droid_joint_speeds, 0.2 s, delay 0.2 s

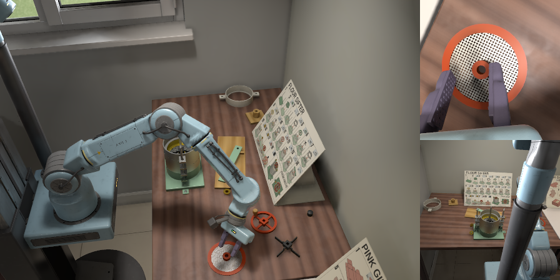R joints -1 59 -30 82 -25 73 -77, 556 -235 58, -44 -37 -82, -65 76 0, 40. Torso joints 515. Camera 468 -950 1153, 6 74 -67, 99 -12 -4

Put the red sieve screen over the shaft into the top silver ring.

[0.03, 0.12, 0.04, -0.03, 0.05, -0.10, 0.07, 0.44, 0.000]
